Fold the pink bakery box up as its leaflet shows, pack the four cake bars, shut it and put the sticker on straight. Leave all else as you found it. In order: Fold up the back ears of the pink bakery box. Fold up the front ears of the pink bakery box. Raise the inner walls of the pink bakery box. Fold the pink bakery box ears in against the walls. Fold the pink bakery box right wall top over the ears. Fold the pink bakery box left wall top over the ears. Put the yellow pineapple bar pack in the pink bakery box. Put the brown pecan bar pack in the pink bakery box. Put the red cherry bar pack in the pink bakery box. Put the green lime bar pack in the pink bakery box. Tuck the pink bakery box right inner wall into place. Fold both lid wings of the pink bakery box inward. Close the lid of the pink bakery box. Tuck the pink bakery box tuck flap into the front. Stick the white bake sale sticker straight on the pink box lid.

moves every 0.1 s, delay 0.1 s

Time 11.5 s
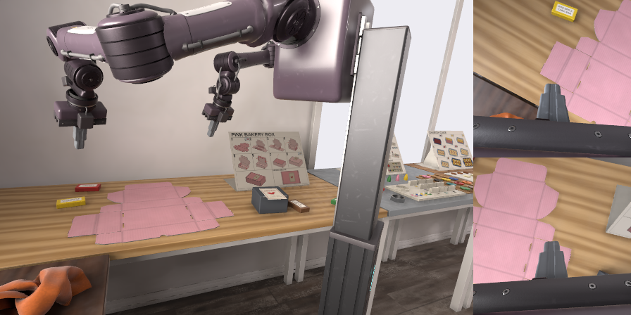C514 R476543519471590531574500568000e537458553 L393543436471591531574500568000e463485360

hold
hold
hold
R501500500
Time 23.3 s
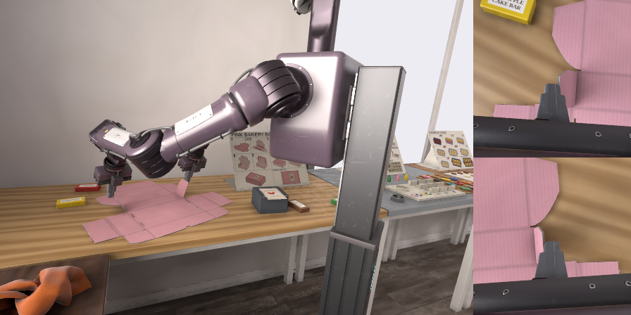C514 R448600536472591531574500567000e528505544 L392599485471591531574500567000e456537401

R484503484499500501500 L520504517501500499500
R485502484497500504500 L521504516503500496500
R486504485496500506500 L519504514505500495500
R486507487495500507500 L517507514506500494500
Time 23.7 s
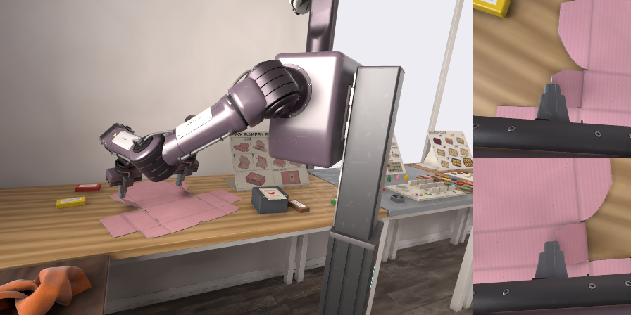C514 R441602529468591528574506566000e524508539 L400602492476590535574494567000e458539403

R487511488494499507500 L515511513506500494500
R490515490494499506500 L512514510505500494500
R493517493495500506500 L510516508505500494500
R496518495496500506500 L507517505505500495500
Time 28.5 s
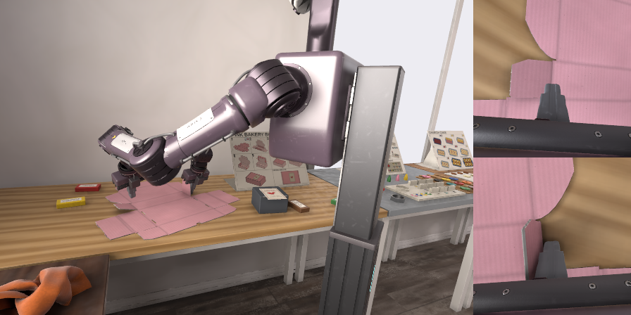C514 R451614539472591531574500567000e527506542 L407604495488588545572476565000e458540402

R485499485 L502518510
R489499488 L501514505
R492497491 L502512501
R497490496 L502510499
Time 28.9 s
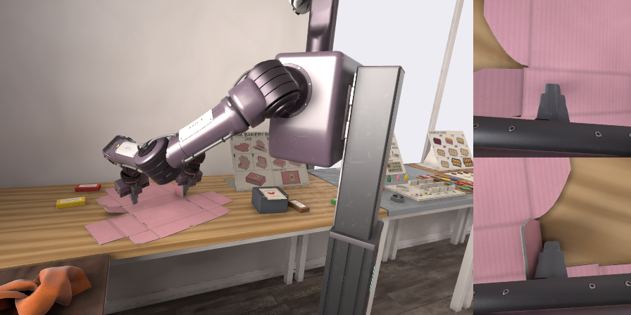C514 R445614533472591531574500567000e522508536 L407611498488588546572476565000e459541406

R502481501 L502508500
R503473502 L502504500
R501470500
R498480498
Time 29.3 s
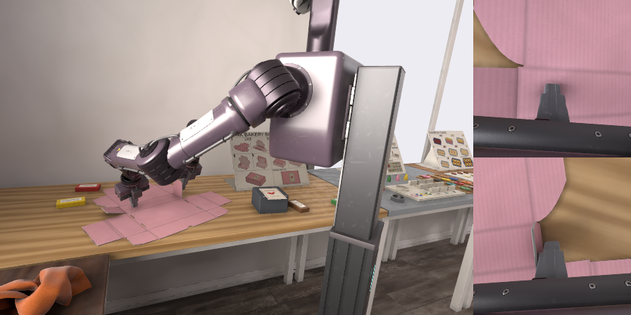C514 R445603533472591531574500567000e523501539 L406613498488588546572476565000e460542406

R496492496499500501500
R491499490497500503500
R486503487496500505500
R486508487495500506500
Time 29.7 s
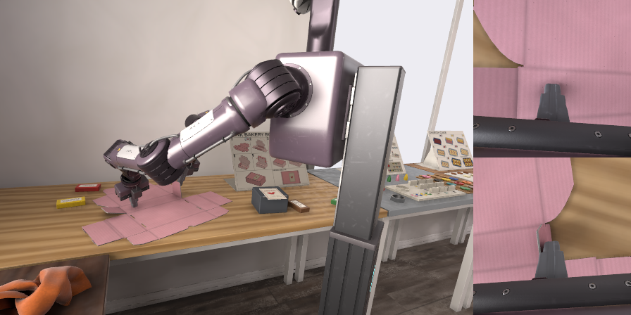C514 R441602529468591527574506567000e523502538 L406613498488588546572476565000e460542406

R487512488494500507500
R490515490495500507500
R493518493495500506500
R496519495495500505500
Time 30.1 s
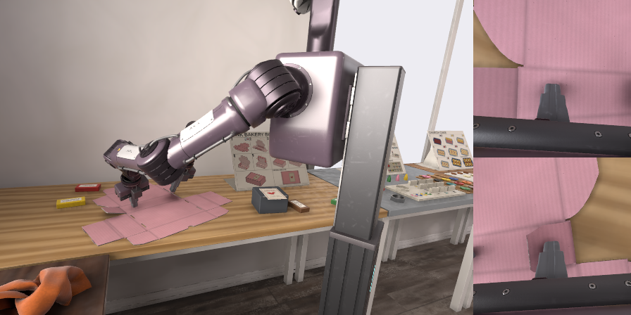C514 R436608525459589520573519566000e523508538 L406613498488588546572476565000e460542406

R499517498496500505500
R501510500
hold
hold
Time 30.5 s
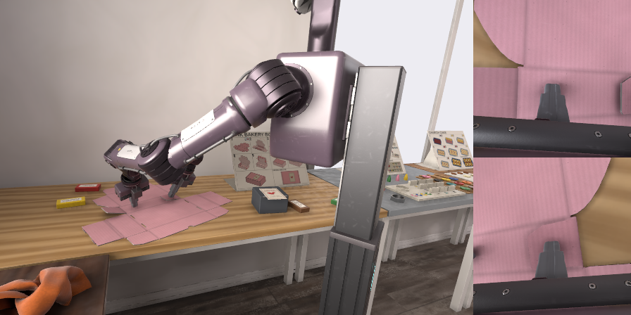C514 R435612524455588517572525565000e525511539 L406613498487588546572477565000e460542406

L498489496
L493476490499500501500
L481472480496498505500
L472477469492497508500
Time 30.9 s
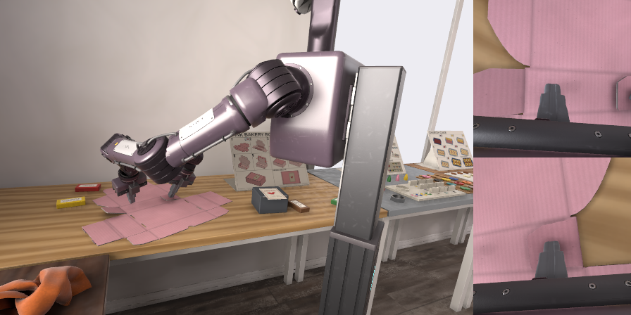C514 R435612524455588517572525565000e525511539 L402605493484589543572481566000e458539402

L468482463491497509500e493489488
L467489462491498509500e495491489
L468503465493498507500
L473518471496499504500
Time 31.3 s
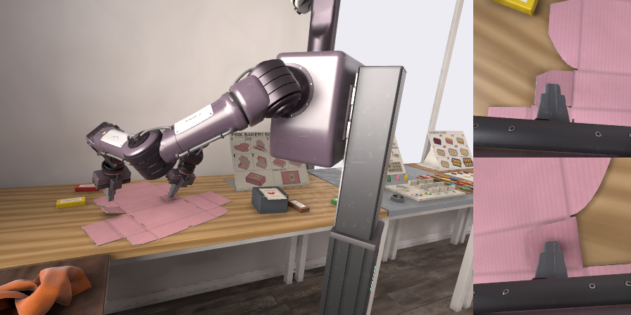C514 R435612524455588517572524565000e525511539 L388601477471591531571499570000e455535396

L486525485
L498524497
L505515505
L508503507
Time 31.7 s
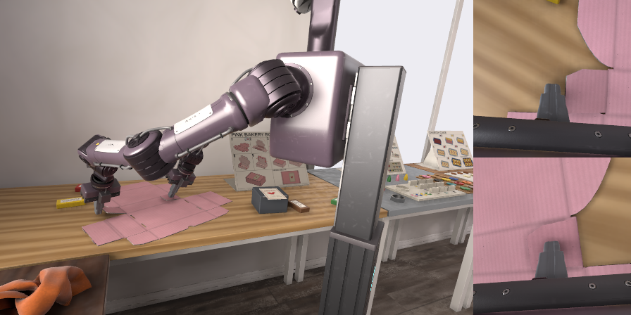C514 R435612524455588517572524565000e525511539 L384611473470591530571500570000e456536397

L508491507
L508484506
L510482509
L512482511
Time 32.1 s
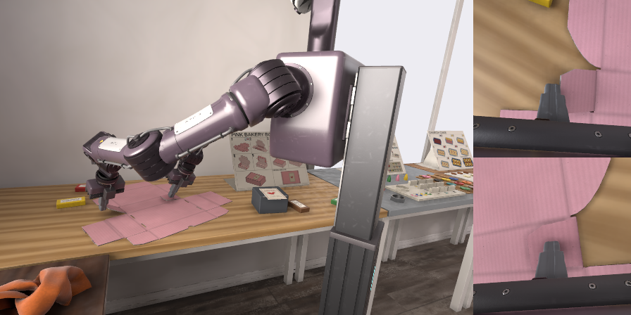C514 R435612524455588517572524565000e525511539 L387605476470591530571501571000e456536396

L513484513503500497500
L514486514506500494500
L514490515506500493500
L514494514505500495500
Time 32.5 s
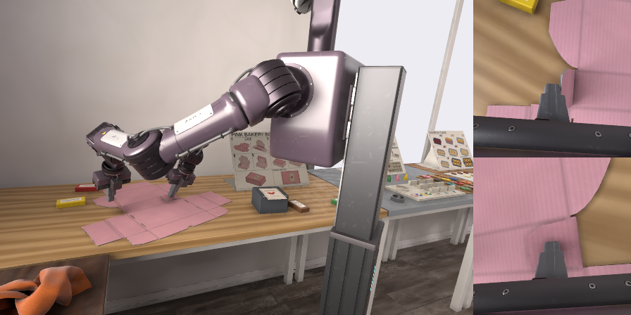C514 R435612524455588517572524565000e525511539 L393600482476590535570491571000e455536398

L515500514499500502500
L516505515493500507500
L517506516496500504500
L516505516502500498500
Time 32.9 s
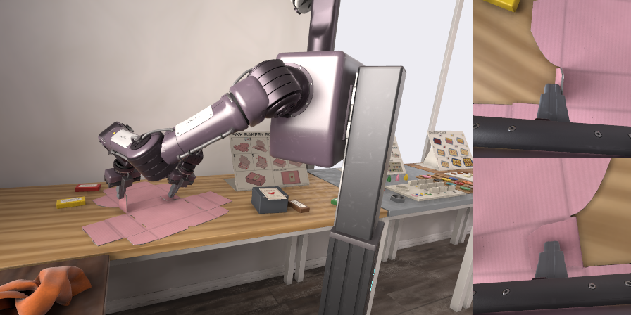C514 R435612524455588517572524565000e525511539 L400601488472590532571497571000e457538400

L515509514505500495500
L514512513506500494500
L512516511506500494500e507510507
L509518509506500494500
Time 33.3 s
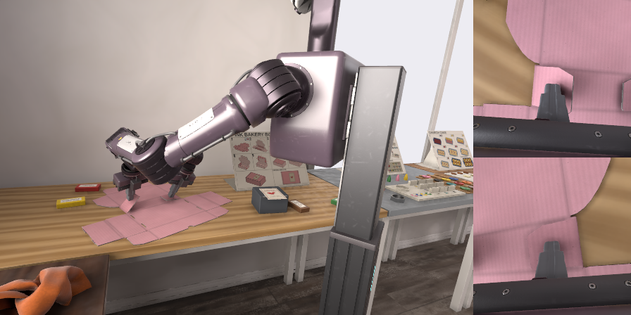C514 R435612524455588517572524565000e525511539 L405606494480589540570485570000e459541402

L507519505505501495500
R503503502 L501514500503500497500
R513491510505497494500e497487500 L490496487497500503500
R526478520510495489500 L480477473491500510500
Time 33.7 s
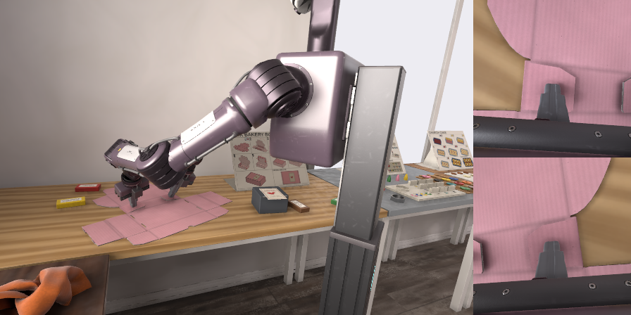C514 R437611526458589518571520567000e524508539 L405610493483589542570481569000e460542401

R537476521510497489500 L478476461489500511500
R548484517509499490500 L484485454491500509500
R551492502506500494500 L501493453495500506500
R549498486503500497500 L517498453497500503500
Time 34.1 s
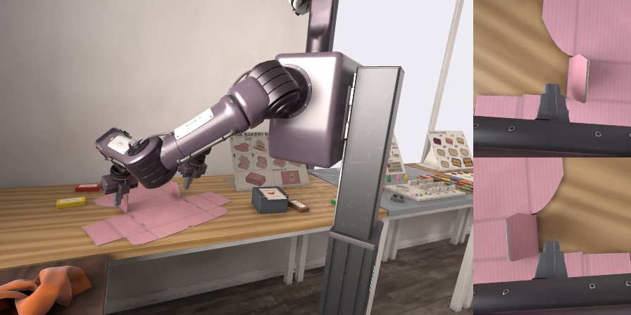C514 R456604532469591529571502571000e529499546 L399604474470590531571499571000e458539387

R548500477e509497509 L524500454
R546500474e507499507 L525501456
R546501474e505500504 L526502456
R546502474 L526502456e517485457
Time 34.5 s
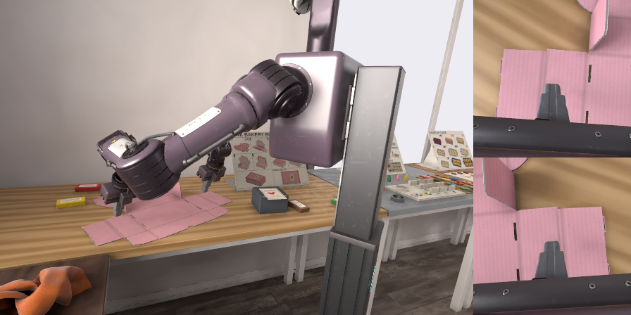C514 R476604521470591530571500571000e533498550 L410604454469591530571501571000e465534366

R546502474 L526501456
R544502475 L526501457
R537501479 L521500465
R527501485 L516501475
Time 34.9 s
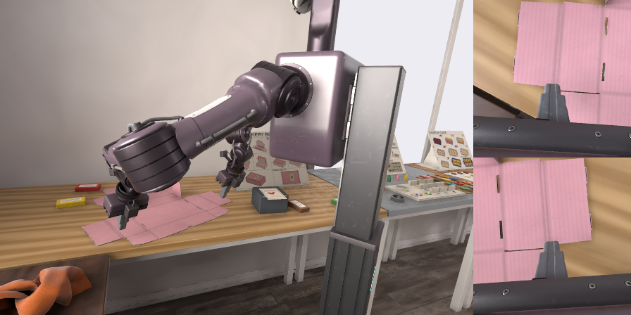C514 R495605510470591530571500571000e533501550 L420605435469590530571501571000e472522348

R514501493 L509501487
R505501498 L503500496
hold
hold
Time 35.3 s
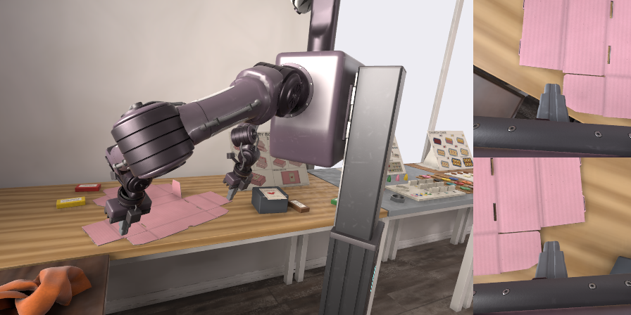C514 R498605508470591530571500571000e533503549 L422605432470591530571501571000e473518346

hold
hold
R501510499 L503510500
R500520499 L504521501
R499519498e495509494 L503519502
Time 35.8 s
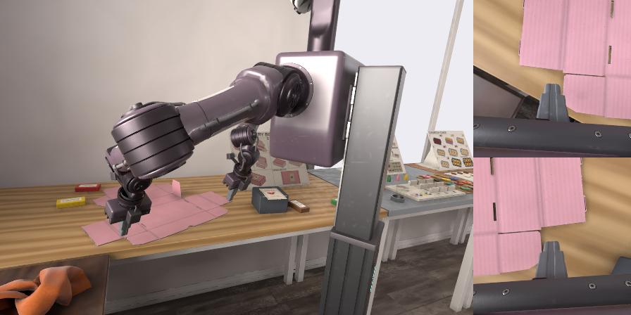C514 R498609508471591530571500571000e532506548 L423608432470591530571500571000e473520346

R499512498 L502511502501500500500
R499506498 L504507502
R499503497 L505504503
R498502496 L505501504
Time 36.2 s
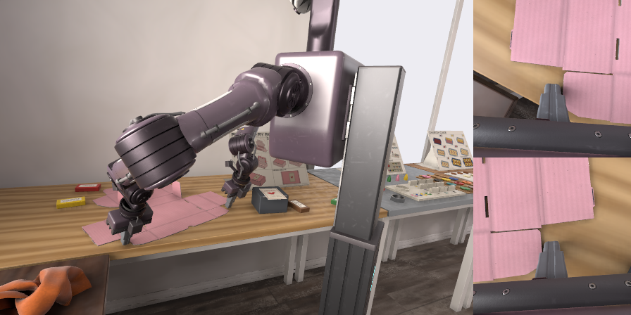C514 R497614507470591530571500571000e530507546 L424614433470591530571500571000e474523347

R497500496 L505499504
R498495497 L504495503
R498491498 L503491503
R498488498 L504487503
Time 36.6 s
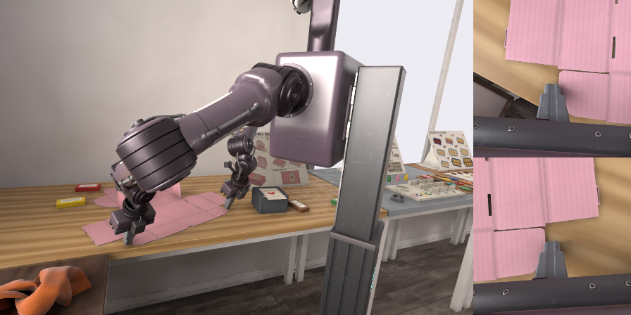C514 R496613506471591530571499571000e529507545 L424613434470591530571500571000e473523347

R498486497 L506485504
R497484495 L507484505500500499500
R495482494 L507483506
R493482491 L509482509
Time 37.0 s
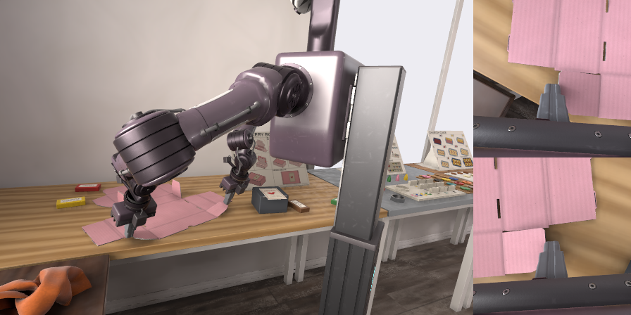C514 R495608505471591530571499571000e529505545 L425608435470591529570501571000e473521347

R491482489499500502500e492487491 L511482511502500499500
R489485488495500506500e499486502 L514485512505500495500
R487488487490500510500e513492513 L515489512509501490500
R486492486488500512500e517498519 L516492514511501488500
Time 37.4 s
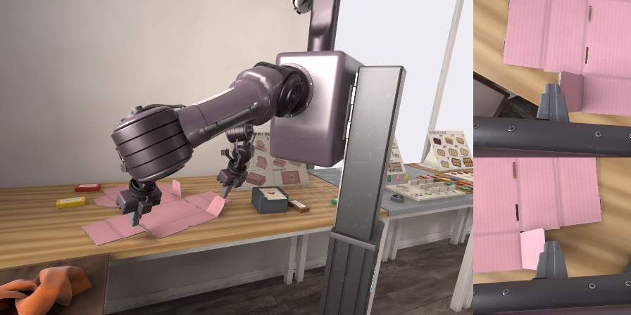C514 R491600500466590526571506570000e529499546 L430599439474590534570494571000e472518346

R487494487489500512500 L515494515511500489500
R488499487490500510500 L515498514510500490500
R487504486492500508500 L516503513509500492500
R485505485496500505500 L517505515
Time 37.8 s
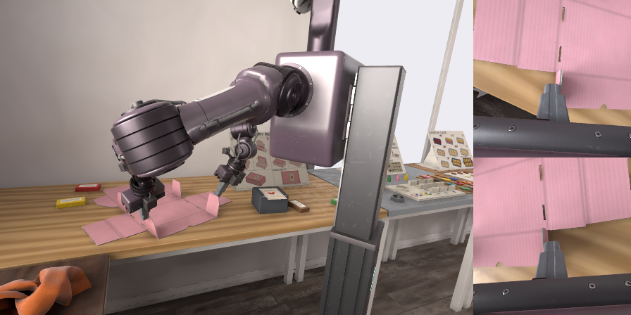C514 R485599494452587512568528567000e535501551 L436598446489587548568471568000e473518346

R484505484500500501500 L518507516500500500500
R485510483502500498500 L517510516498500502500
R486515485502500497500 L516514515497500503500
R490518488502500498500 L514518512497500503500
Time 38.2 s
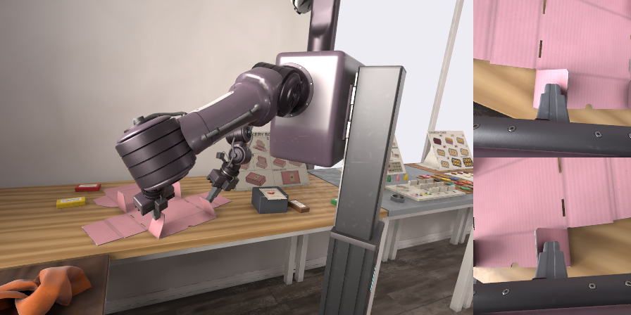C514 R477603487452587512568529567000e527506543 L443603452489587549567471568000e473526349

R493519492502500499500 L511520509498500502500
R497520496501500499500e492509487 L506520505498500502500
R502516500502500498500 L501515500498500502500
R513496510506499494500 L491496488494500506500
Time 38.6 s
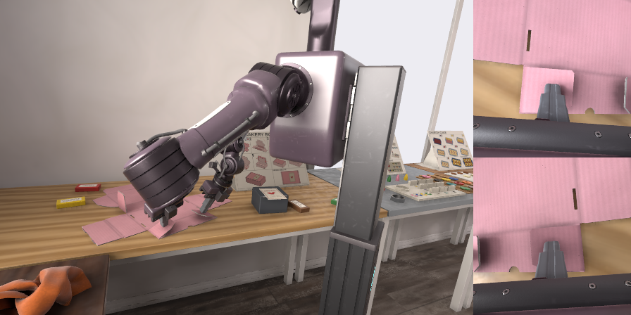C514 R474611484454588514569525568000e523511537 L446611456486588546568475569000e474533352

R525479520509499490500e497483500 L481479476490500510500
R532478527510500490500e498479501 L473478470490500510500
R535486531509501491500e503484508 L469485468491500509500
R527493539505501493500 L463492476493500506500
